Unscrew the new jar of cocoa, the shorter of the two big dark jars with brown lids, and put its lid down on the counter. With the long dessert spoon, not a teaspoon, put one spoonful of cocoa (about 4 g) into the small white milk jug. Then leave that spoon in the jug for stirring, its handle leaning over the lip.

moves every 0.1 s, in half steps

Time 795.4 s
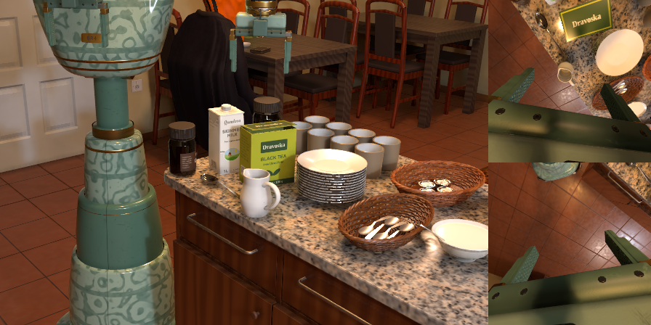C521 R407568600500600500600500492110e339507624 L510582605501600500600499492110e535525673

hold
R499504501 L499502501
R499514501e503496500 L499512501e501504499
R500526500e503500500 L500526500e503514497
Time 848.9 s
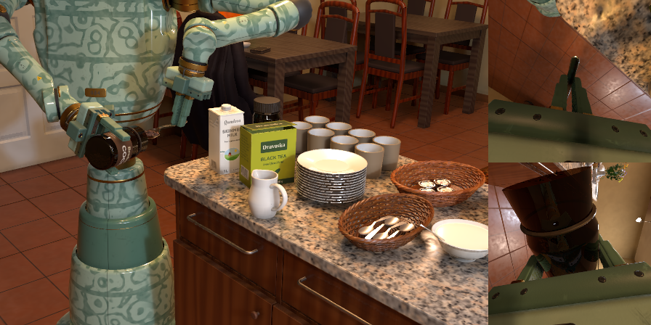C521 R437616551573533440536407493072e350559623 L461618614475597496587521456009e532554658

hold
hold
hold
hold
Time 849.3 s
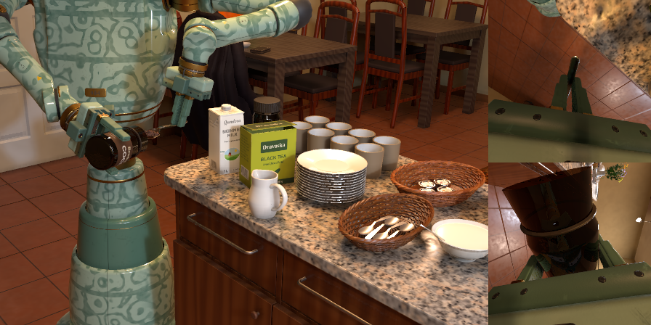C521 R437616551573533440536407493072e350559623 L461618614475597496587521456009e532554658

hold
hold
hold
hold
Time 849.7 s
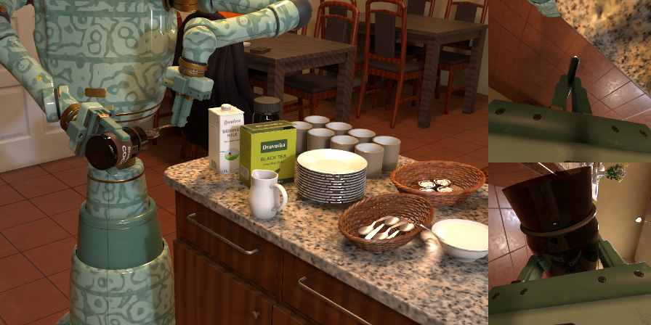C521 R437616551573533440536407493072e350559623 L461618614475597496587521456009e532554658

hold
hold
L516496499499504499500
R500500503501500499500 L536492498499510499500
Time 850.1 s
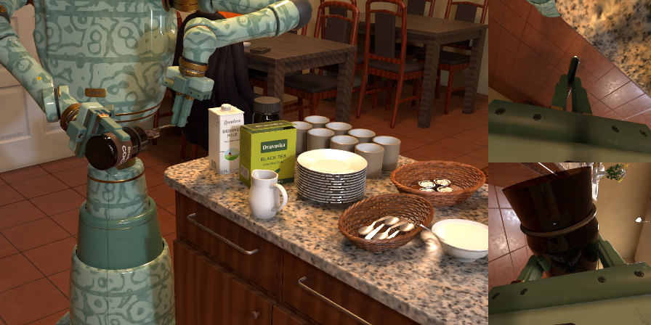C521 R437616551573533440536407493072e350559623 L462618613475597496587520455009e533554659

R505502514507500499500 L564488494499516499500
R511506530516500497500 L586484488499520499500
R524514559530500495500 L597482486497522497500
R532520584543500491500 L599480484497524497500
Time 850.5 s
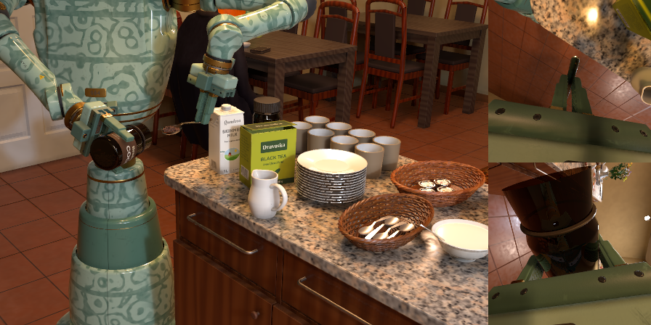C521 R439618557574538444534408482072e350556623 L478615611476597499580519443009e536549668

R537522598551498492500 L600480483499524496500
R539522604554496489500 L599480482499524496500
R541524606554494489500 L597482480497524497500
R541522606554494489500 L595488480499524499500
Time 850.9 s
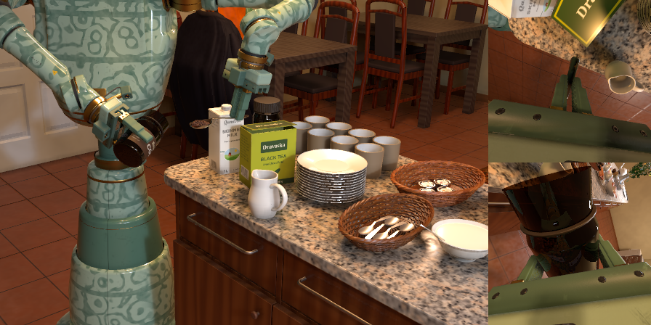C521 R448623578578550462528419449072e351552622 L499611607477597502569518429009e538547673

R541520606553492487500 L592502477500524497500
R542520607553492487500 L588516472499524496500
R539518607553490485500 L585528469499524496500
R536518610553488485500 L584534468497524497500
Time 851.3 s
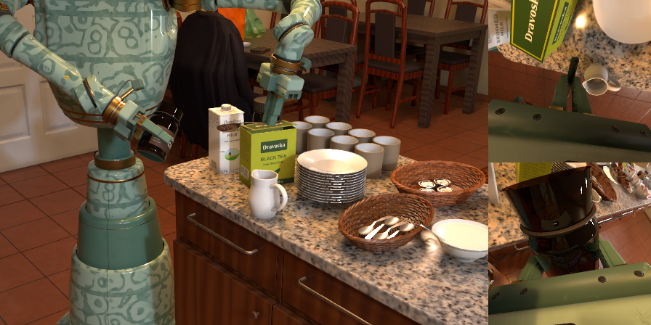C521 R457628601584553487525441423072e351560623 L519613602479598506555517418009e537548670

R529520608552488483500 L583538466497524497500e487514458
R525520609552488483500 L581536465497524494500
R519520609551486482500 L580534463497524494500
R517520609549486480500 L577538466499524496500
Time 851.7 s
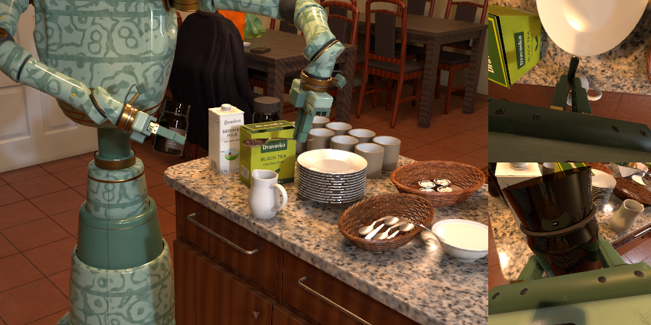C521 R462632623590542513527470408072e349577629 L536621595481598509540516410009e533552659

R515520607548486479500e501590550 L570540464499524496500
R514518600546486480500 L559542466497524494500
R511512579536490484500 L537538475497518494500
R508508554525494489500 L517528483499512496500
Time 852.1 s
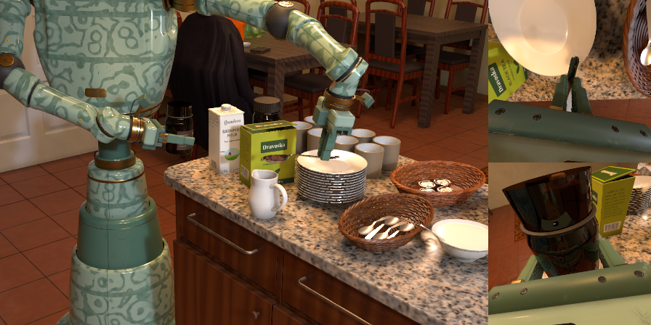C521 R465636643592522531533496406072e350593639 L548629588484598511525515404009e524559645

R504502529 L505514490
R501500510503498497500
hold
L499500501
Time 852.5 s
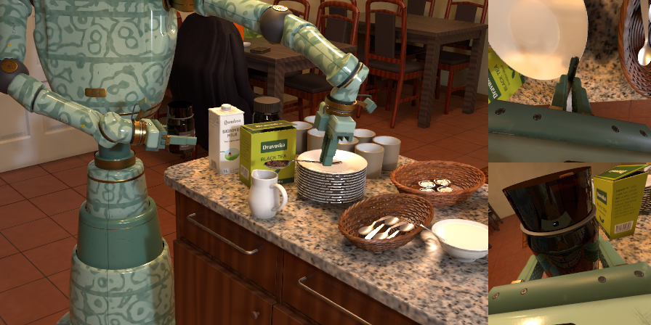C521 R466637647592518534535500406072e351596642 L549631587486598511523514404009e521560642

hold
hold
hold
hold
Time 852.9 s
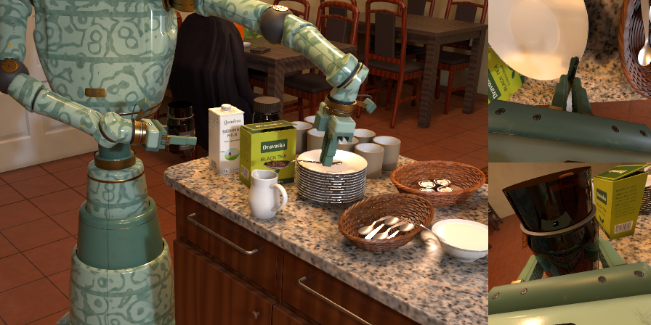C521 R466637647592518534534500406072e351596642 L549631587486598511523514404009e521560642

hold
hold
hold
hold
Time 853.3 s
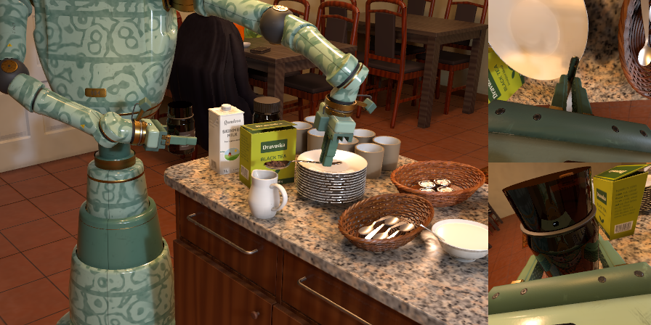C521 R466637647592518534534500406072e351596641 L549631587486598511523514404009e521561642

hold
R499506501 L499492499502502493500
R500514503 L497482497502506485500
R501526504 L496468493504508472500
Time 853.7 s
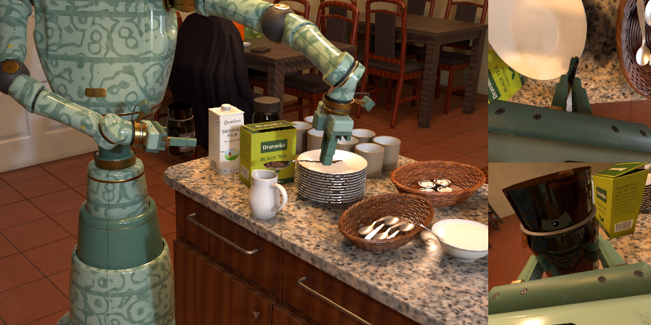C521 R466638647592518534535500406072e352597642 L549630587491599513522514403009e523559643

R503536503 L495458491506510462500
R503542503 L489456488507512456500
R503540503 L485456486508514455500
R501534501 L481460485505516458500
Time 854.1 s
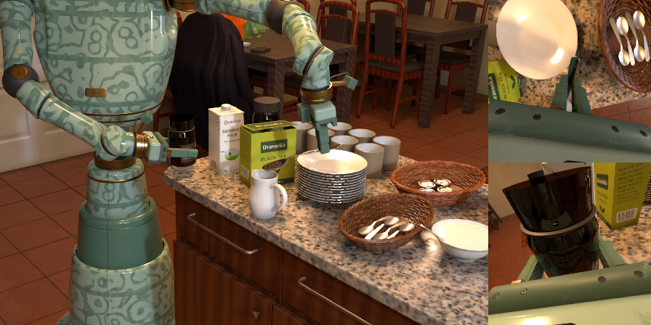C521 R467647647592518534535500406072e356601647 L547621584523596517518513402009e525555645

R501526501 L478464485502516460500
R500520500 L478470485496518466500
R500514500 L478476485492522470500
R501510501 L478478485490524471500e505492506
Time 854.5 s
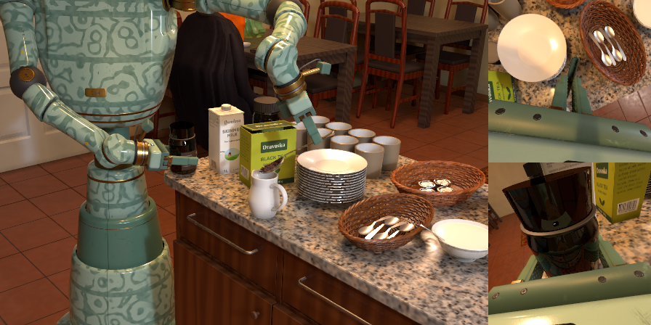C521 R467652647592518534535500406072e359602650 L543615581549587509507507400009e525553646

R500506503 L477482486490526474500e505494506
L477484486486528478500e510496515
R497504500 L479486489480530480500
L482488489477534483500
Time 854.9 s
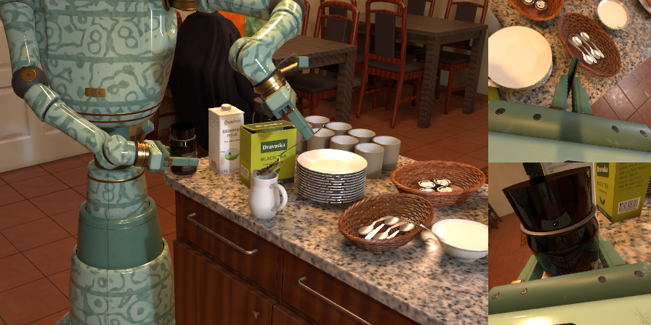C521 R467652648592518534535500406072e360602651 L538611577564576489487496401009e528552649

L481490490478536485500
L481490490478538485500
L481490490478538487500
L479492492478540487500
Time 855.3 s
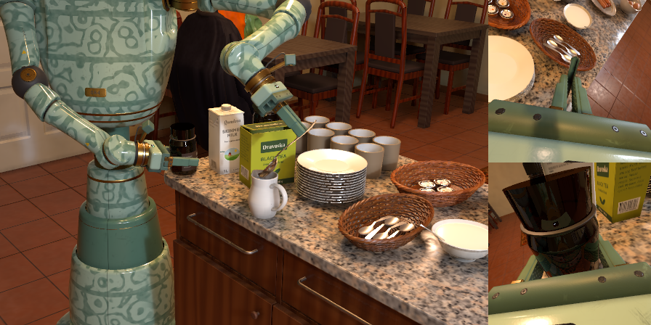C521 R467652648592518534535500406072e360602651 L534609575565565460460484410009e532552657

L479492492480540486500
L476494492480544486500
L476494492477550489500
L476494494475556490500
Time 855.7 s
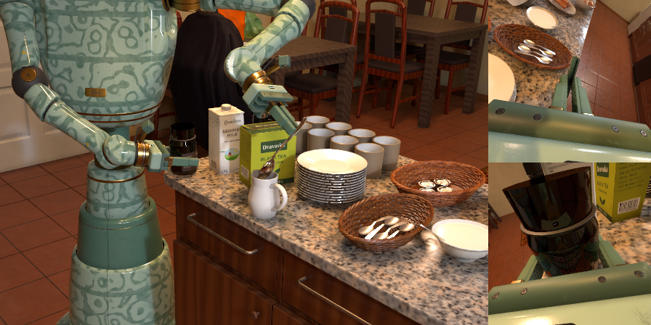C521 R467652648592518534535500406072e360602651 L529607573553550432433476430009e536551667

L475494496475558490500
L475496496478560490500
L475498496479560489500
L477498499482558492500
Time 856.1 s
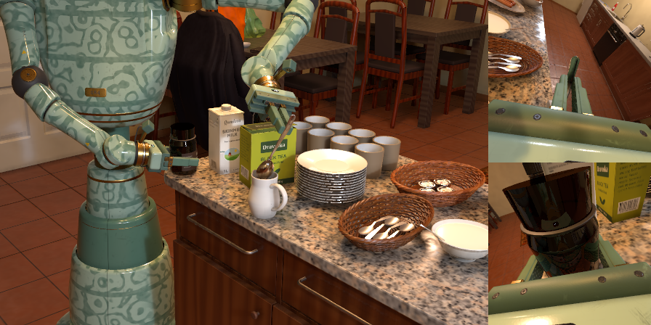C521 R467652648592518534535500406072e360602651 L524606572522533408409474469009e538549677

L480502502485554492500
L484504503486550494500
L487506504486546494500
L488508505488544495500
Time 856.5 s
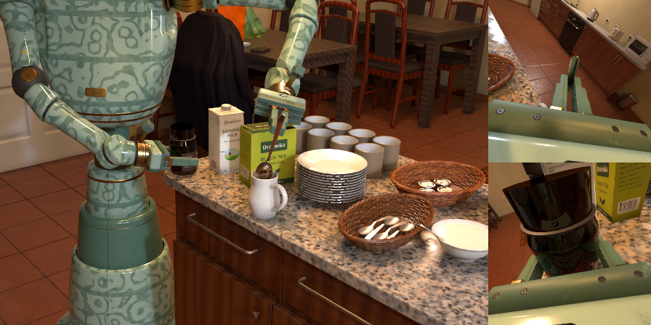C521 R467652648592518534535500406072e360602651 L520607572488523403403478507009e539548679

L486508505485546495500
L481508506483554493500
L477512510485562492500
L474514516482566489500
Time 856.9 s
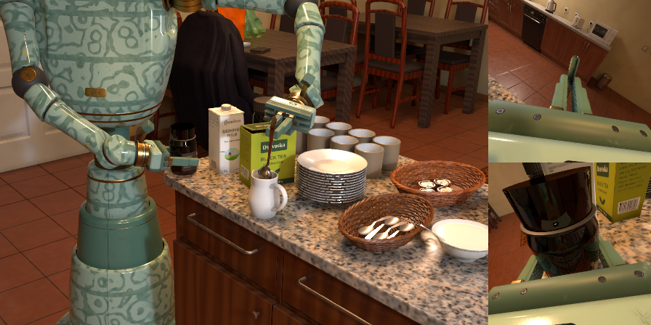C521 R467652648592518534535500406072e360602651 L516609574453514413412485545009e538552674

L472516522480566486500e479532438
L470518529477560480500
L470516532473556476500
L471522534475550474500
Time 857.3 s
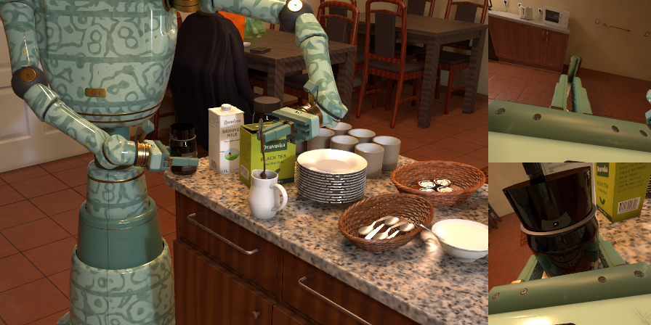C521 R467652648592518534535500406072e360602650 L510613580421511439440506580009e533558663

L474522531476542476500
L479522524479528479500
L483522517481514482500
L488522513482506486500
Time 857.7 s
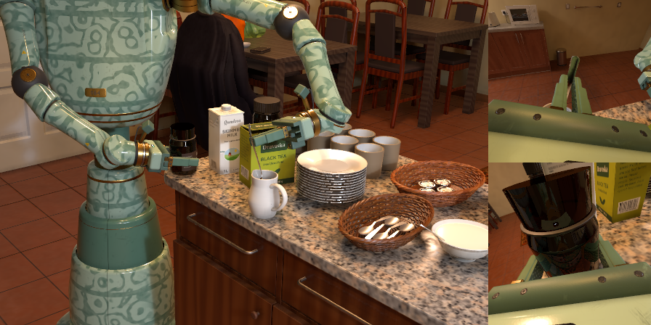C521 R467652648592518534535500406072e360602650 L506618585412517456461527588009e531561659

L491520511484500488500
L493516507489498491500
L495510507492498494500
L498504504
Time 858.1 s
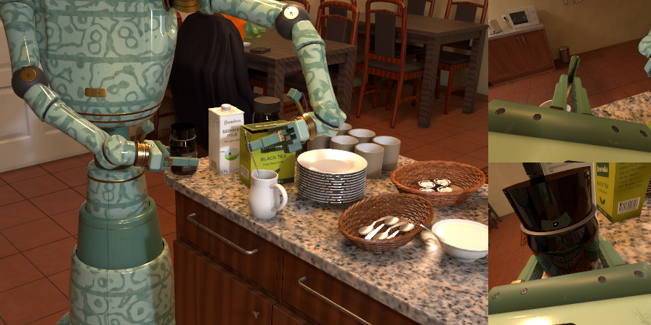C521 R467652648592518534535500406072e360602650 L504622587413519454463538585009e532561660

L500500500499500499500
hold
hold
hold
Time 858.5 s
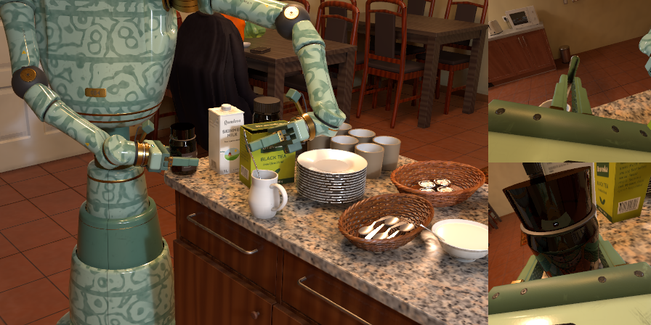C521 R467652648592518534535500406072e360602650 L504622587413519454463538585009e532561660

hold
hold
L500502503
L498504504
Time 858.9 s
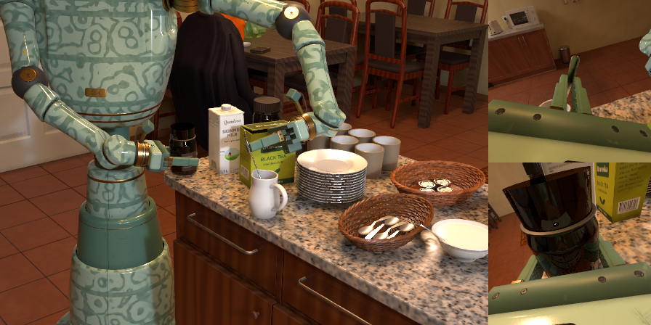C521 R467652648592518534535500406072e360602650 L504622587413519454463538585009e532561660

L497504503
L497504503
hold
R497504500501500501528 L499502501500500500540
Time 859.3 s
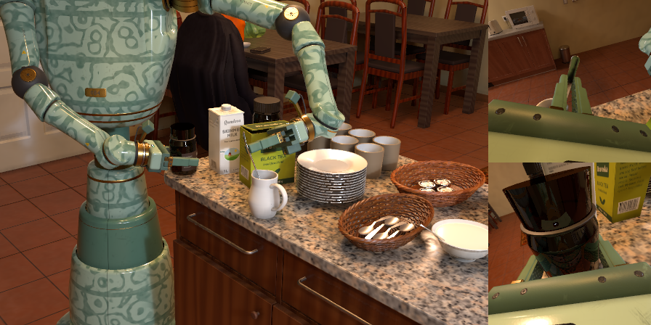C521 R467652648592518534535500406072e360602650 L504623588413519454463538585009e532562660

L500500500500500500540
L500500500500500500540
L500498500500500500527
hold
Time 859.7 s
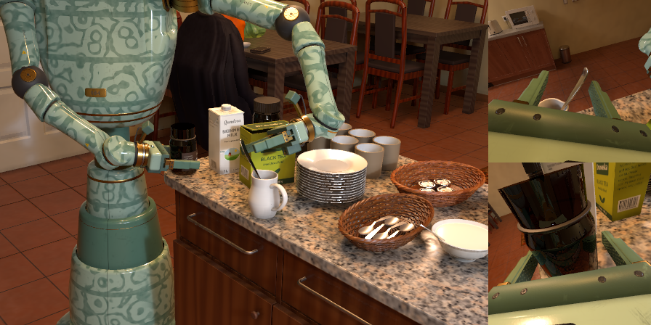C521 R467653647592518534535500406100e360602651 L504623587413519454463538585071e532562660

hold
L501500501
R489498497 L508498506
R476494492 L519494512
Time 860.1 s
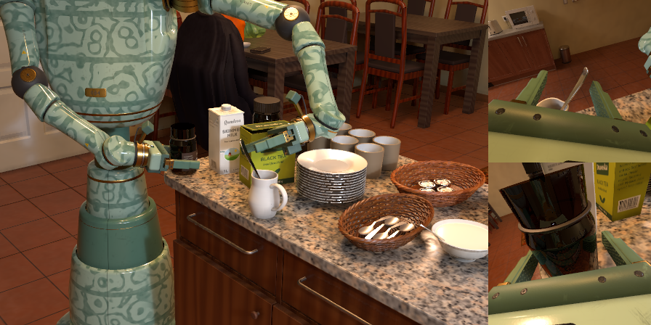C521 R466653647592518534535501406100e359602650 L505623588413519454463538585071e532562660

R456490483 L536486522
R439488480 L548478527
R429486475 L551462530
R428484473e432486478 L547448528
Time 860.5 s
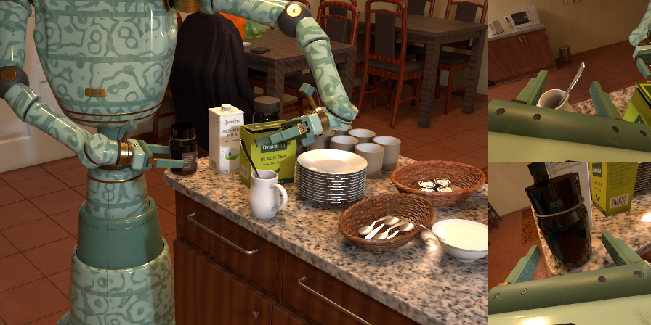C521 R455651643592519534534500406100e347601646 L514619593414519454463538585071e534559664

R429484475e436482479 L534450523
R433488479e441484485 L522462515
R450490483 L509480508
R468492488
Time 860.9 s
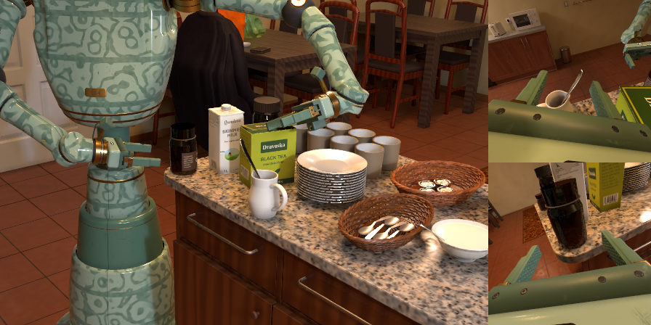C521 R441648638592519534534500406100e334598643 L519611596414519454463538585071e536555669

R483496493
R494498500
hold
hold
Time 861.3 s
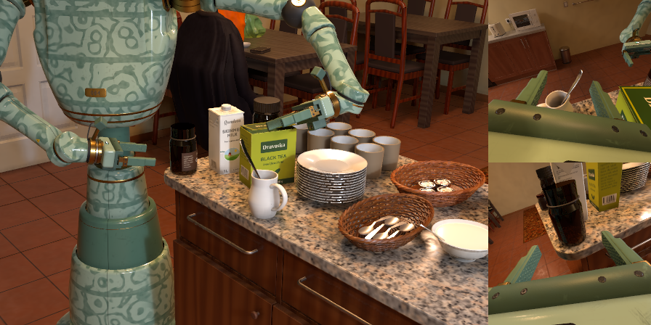C521 R439647637592519534535500406100e333597642 L519611596413519454463538585071e536555669

hold
hold
hold
hold
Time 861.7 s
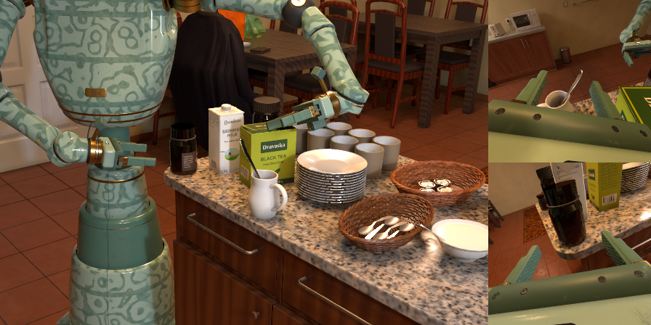C521 R439647637592518534535500406100e333597642 L519611596413519454463538585071e536555669

hold
hold
L500498500
hold
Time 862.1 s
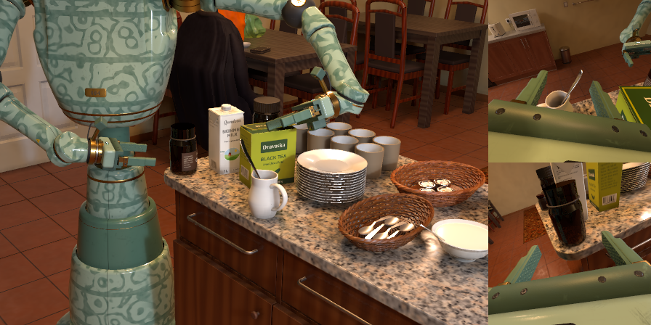C521 R439647637592518534535500406100e333597642 L519611596413519454463538585071e536555669

hold
hold
hold
hold
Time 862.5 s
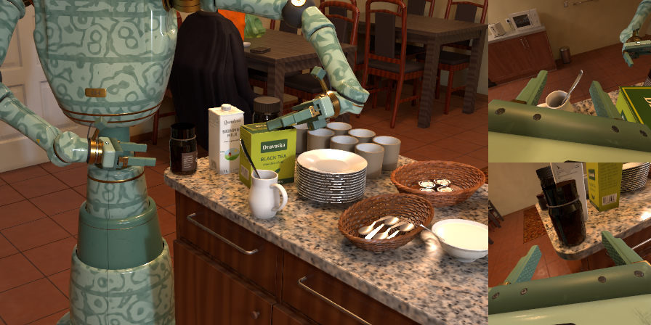C521 R439647637592518534535500406100e333597642 L519611596413519454463538585071e536555669

hold
hold
hold
hold
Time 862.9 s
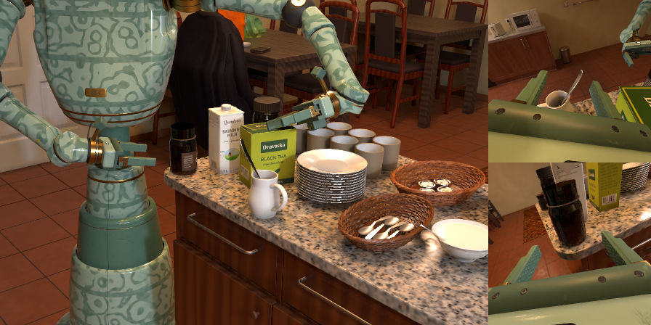C521 R439647637592518534535500406100e333597642 L519611596413519454463538585071e536555669

done
